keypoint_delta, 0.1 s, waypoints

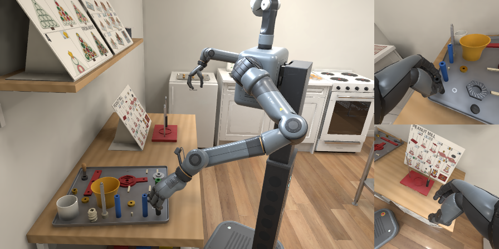R 78 467 1708, 21 94 -27, -98 21 -4, 40, tips 17 18 124, 26 75 125, 6 75 124, -15 75 121. L -86 660 810, -26 93 26, 72 1 70, 11, tips 17 -34 123, 25 -63 125, 6 -61 125, -13 -56 121. Base. Camera 739, 1 40 92, 100 -3 0

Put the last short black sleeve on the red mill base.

R501500500495501500504499501t500500500i500500500m500500500r500500500 L500484499494500493510500509t502487496i499509497m500506498r500500500 B500500500
